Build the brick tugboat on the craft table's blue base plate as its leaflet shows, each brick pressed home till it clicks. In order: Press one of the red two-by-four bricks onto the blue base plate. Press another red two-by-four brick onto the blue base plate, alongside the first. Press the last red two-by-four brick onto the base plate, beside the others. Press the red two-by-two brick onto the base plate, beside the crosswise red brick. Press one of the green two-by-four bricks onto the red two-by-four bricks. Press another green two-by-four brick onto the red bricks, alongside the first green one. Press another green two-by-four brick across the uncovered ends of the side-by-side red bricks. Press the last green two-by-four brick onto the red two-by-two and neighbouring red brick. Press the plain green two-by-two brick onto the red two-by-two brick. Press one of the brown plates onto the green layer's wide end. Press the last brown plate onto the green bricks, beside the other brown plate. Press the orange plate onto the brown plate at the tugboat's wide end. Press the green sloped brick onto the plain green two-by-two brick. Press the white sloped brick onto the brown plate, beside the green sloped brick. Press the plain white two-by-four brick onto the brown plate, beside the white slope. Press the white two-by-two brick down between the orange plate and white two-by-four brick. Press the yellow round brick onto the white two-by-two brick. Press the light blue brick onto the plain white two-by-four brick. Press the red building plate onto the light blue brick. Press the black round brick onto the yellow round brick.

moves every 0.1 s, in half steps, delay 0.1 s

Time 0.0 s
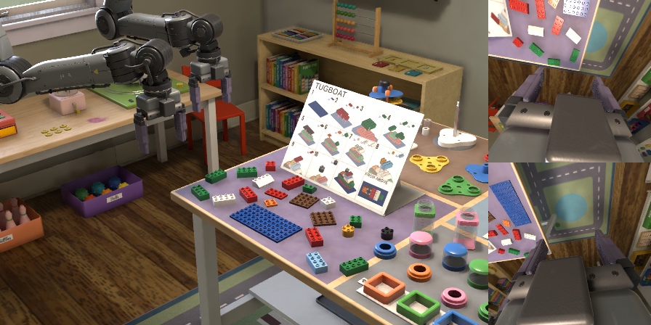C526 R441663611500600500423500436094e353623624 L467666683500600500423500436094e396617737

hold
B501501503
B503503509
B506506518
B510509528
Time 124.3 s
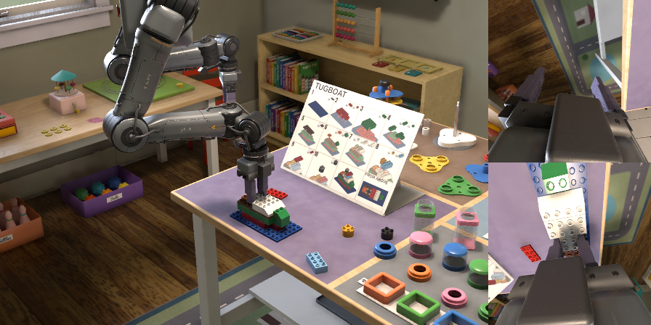C526 R496724650500600501425500434031e417658628 L475707787500600500517500401094e392657753

hold
R500506500
R500502500498500501510
R500500500
hold
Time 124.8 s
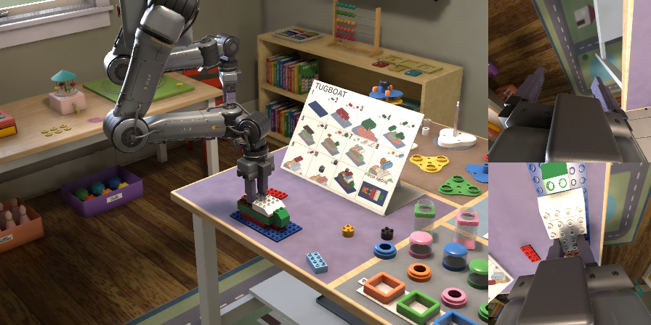C526 R496724650500600500425500434031e417659626 L475707788500600500517500401094e392658753

hold
R502496499
R503478497
R511462495
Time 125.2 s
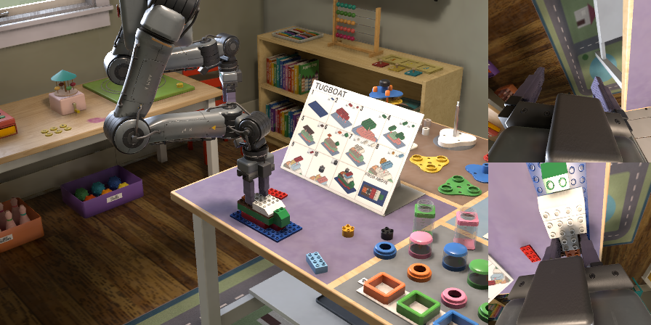C526 R496723650500600500425500434041e419658622 L475707788500600500517500401094e392657753

R540462481
R569474473502502499504
R588488467
R593500463500502500500
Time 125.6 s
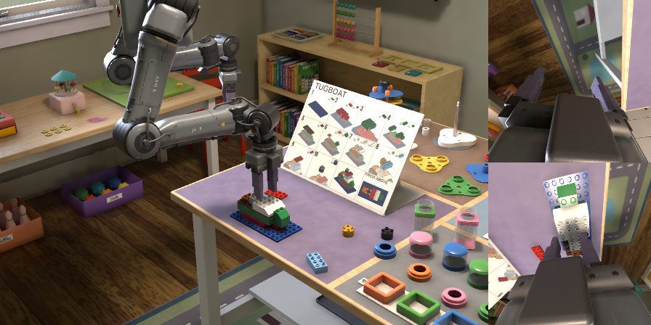C526 R505717646500600500425500434041e426660617 L475707787500600500517500401094e392657753

R597506462
R595512462500502500500
R593518463
R593520461500502500500
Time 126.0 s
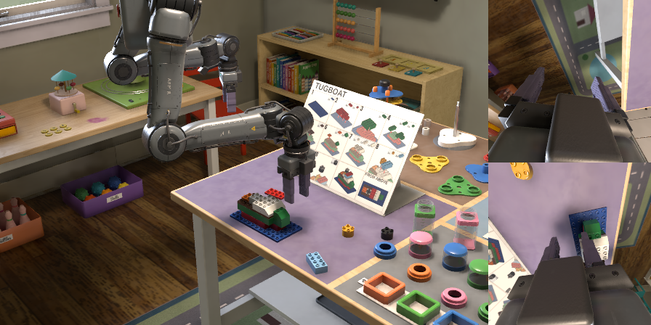C526 R528718637500600501424500435045e447666629 L475707788500600500517500401094e392657753

R593524461
R591528462498502499500
R580532467498502499500
R565532474499502498500
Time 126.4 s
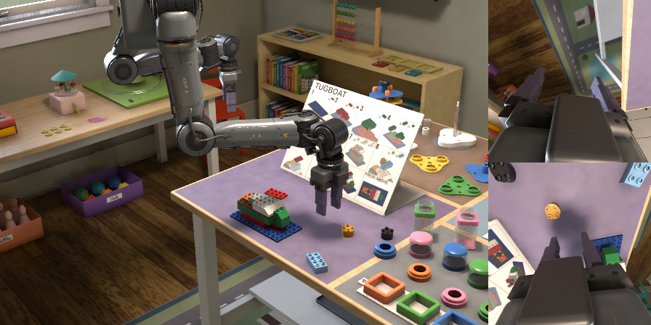C526 R546723630499600500423500436045e461666636 L475707788500600500517500401094e392657753

R545532482
R524528489
R509518495
hold
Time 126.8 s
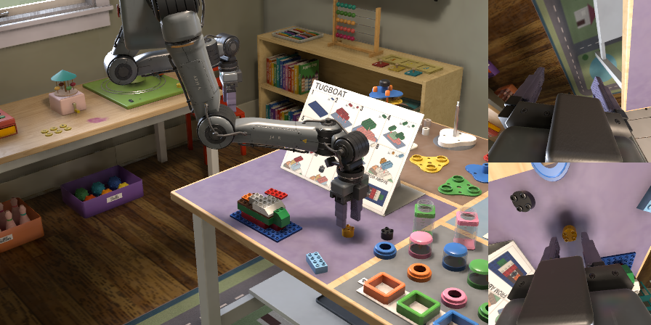C526 R556730626500600501422500437045e473664643 L475707788500600500517500401094e392657753

hold
hold
R496514501
R495528504
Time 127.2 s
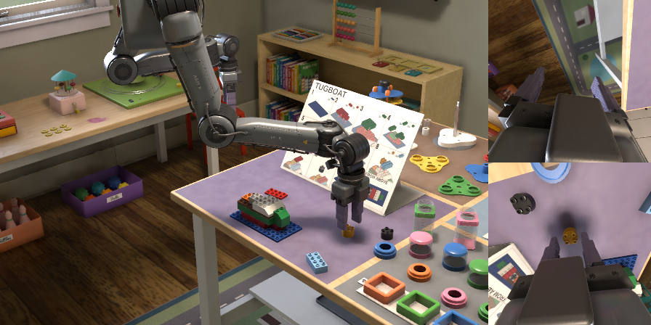C526 R556732626500600500422500437045e473664644 L475707787500600500517500401094e392657753

R497530505
R501520502500498500460
R502510499500498500460
R499504498500500500460
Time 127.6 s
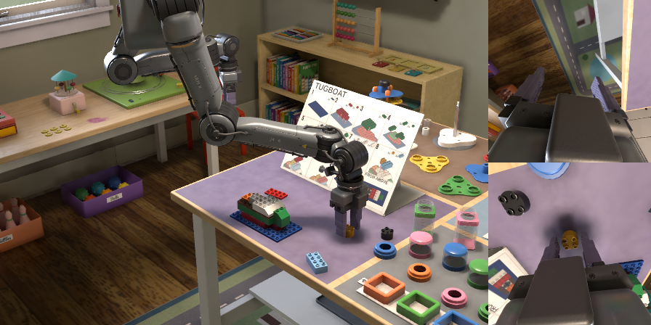C526 R556737626500600500423500436045e474664646 L475707788500600500517500401094e392657753

hold
hold
R500500500500500500469
R500496500500502500500
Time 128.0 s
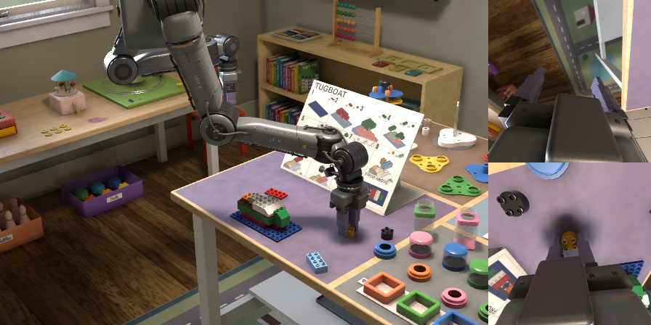C526 R556737626500600500423500436030e474664647 L475707788500600500517500401094e392657753

R496482501500506500500
R490466503500512500500
R477456507498524501500
R460452514498540501500
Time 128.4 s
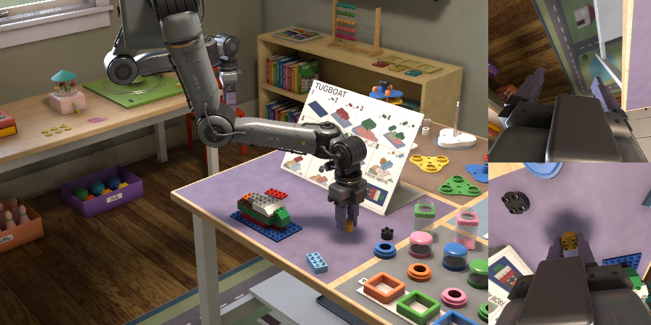C526 R553730627500600500416500445030e470665643 L475707788500600500517500401094e392657753

R443454524500552500500
R428458531502556501500
R416466534502558501500
R411470536501558502500e428494428
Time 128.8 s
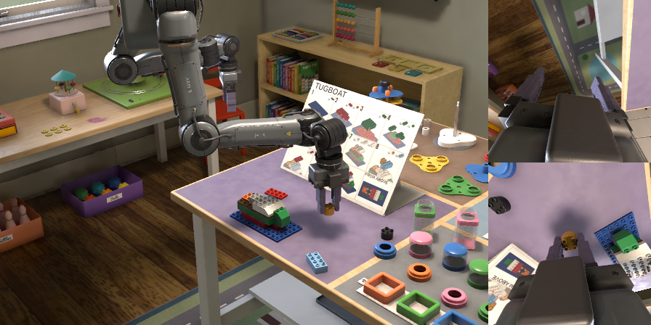C526 R539721633501600500401501483030e458666629 L475707788500600500517500401094e392657753

R405476538501558502500e419490441
R403480538502558501500e420486449
R405486540502558499500e424482456
R407490539500558500500e435478457
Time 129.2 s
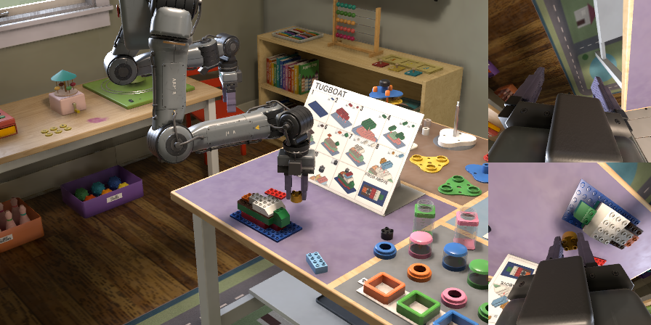C526 R518716642501600500404500527030e440663617 L475707788500600500517500401094e392658753

R413494535501560502500e441476464
R423496530501558502500e453478469
R441500525500550500500e466484479
R457504517500542500500e467488494
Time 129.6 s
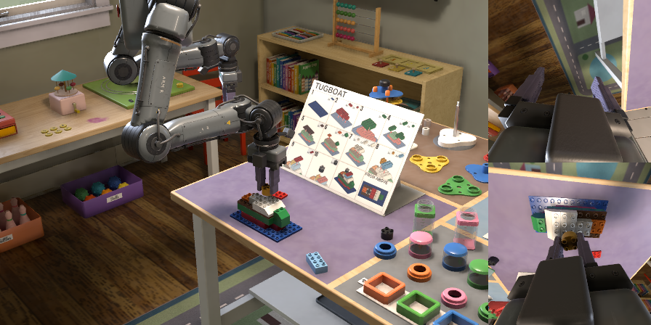C526 R502715648500600500420500560030e432659611 L475707788500600500517500401094e392657753

R471508513500530500500
R480510508500516500500
R492506502500508500500
hold
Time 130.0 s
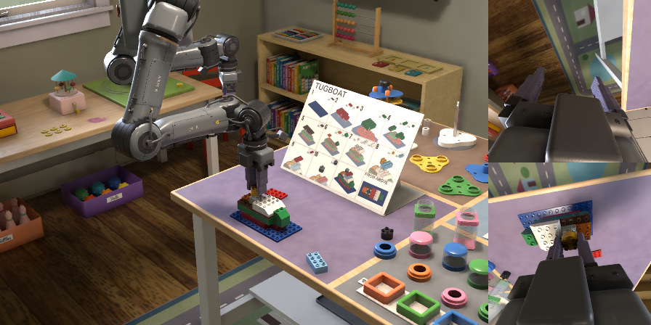C526 R496717650500600500433500575030e426657611 L475707788500600500517500401094e392657753

hold
R500500500
hold
R502504499500498500500
R502506499
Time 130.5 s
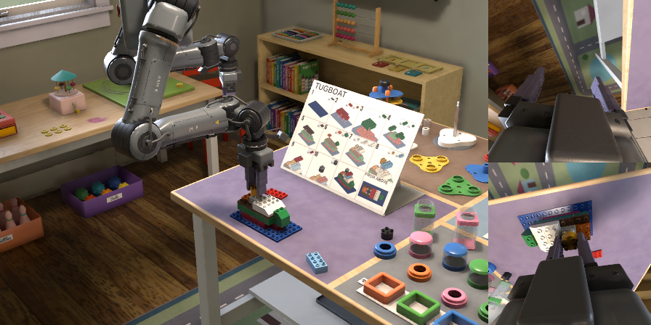C526 R496717650500600500434500575030e426657611 L475707788500600500517500401094e392657753

R502506499500498500500
R502506499
R500508500
R498510501
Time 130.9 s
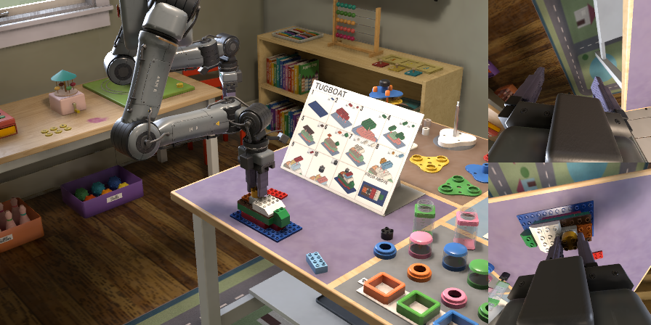C526 R497718650500600500433500574030e425658614 L475707788500600500517500401094e392657753

R498514501
R498518501
hold
hold
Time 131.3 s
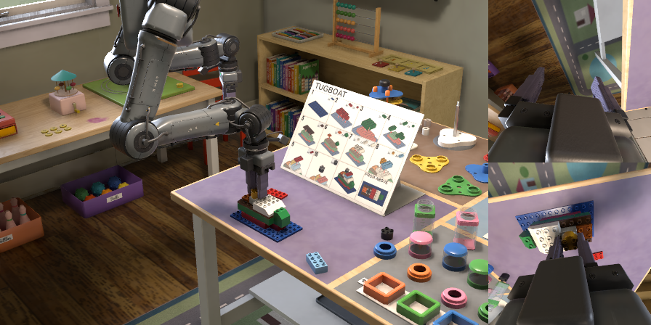C526 R497719650500600500433500574030e424658616 L475707787500600500517500401094e392657753

R498506501
R498502501500500500510
R498500501
hold
hold
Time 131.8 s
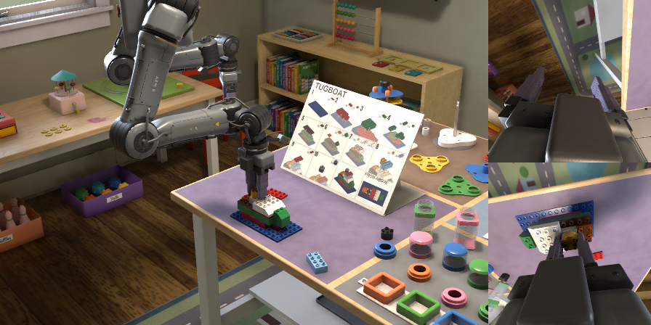C526 R496719650500600500433500574030e423658616 L475707788500600500517500401094e392657753

hold
hold
R502496499
R504480499
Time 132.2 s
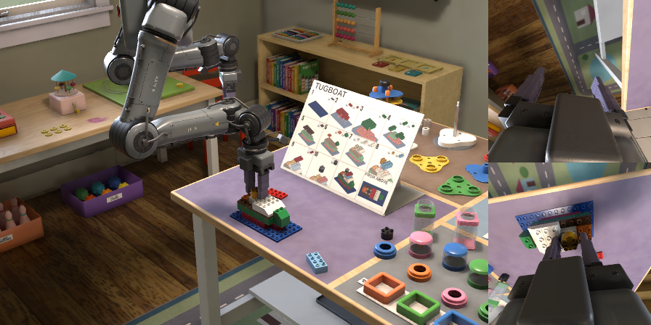C526 R496719650500600500433500574040e424658615 L475707788500600500517500401094e392657753

R508464491500502500500
R520464464500510500500
R534474439500518500536
R542488426501520502500
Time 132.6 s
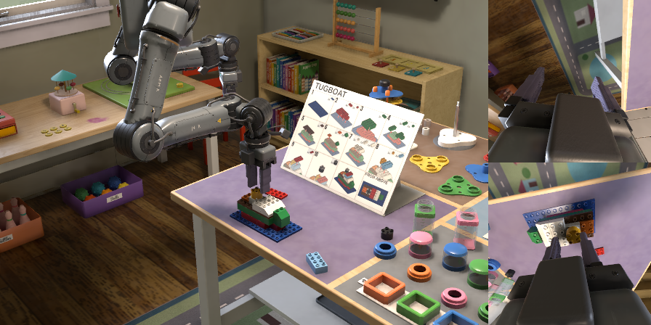C526 R500713645500600500437500578040e428657608 L475707787500600500517500401094e392657753

R549500420500518500500e503518543
R552508417500516500500e505522557
R547514416498514501500e522522550
R547516416498514501500e539520538
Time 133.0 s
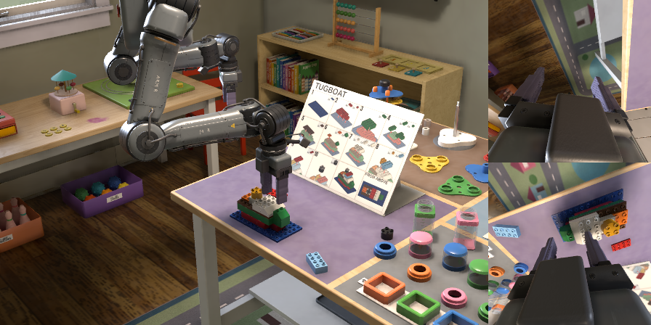C526 R510713627500600501448499585071e431661618 L475707788500600500517500401094e392657753

R549520416498514501500e550520533
R548524418499514498500e558518532
R549526420499514498500e566516532
R549530420498516501500e573512534
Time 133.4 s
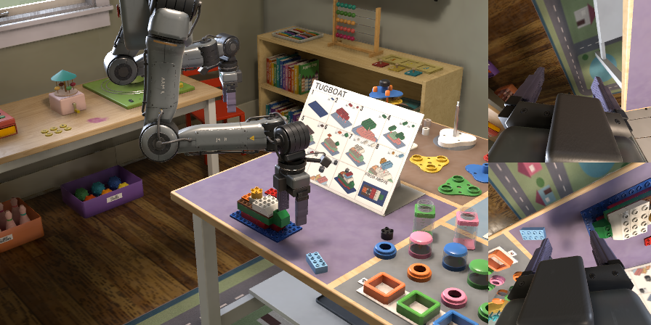C526 R521717609500600501457499590076e444665626 L475707788500600500517500401094e392657753

R547534423498516501500e580508534
R540538433498516499500
R532540446498514499500
R519538467498508501500
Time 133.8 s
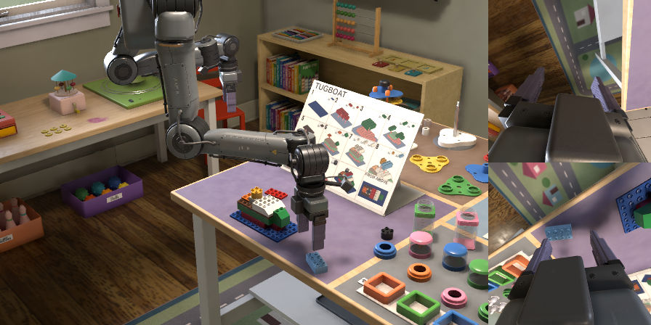C526 R530725594500600501469499595076e461666634 L475707787500600500517500401094e392657753

R511532482498504501500
R504518493
hold
hold
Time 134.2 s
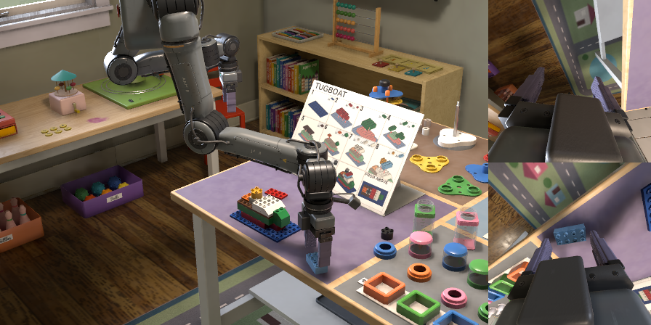C526 R532731590500600501472499596076e466666638 L475707788500600500517500401094e392657753

hold
R502514499
R501528502
R499528504
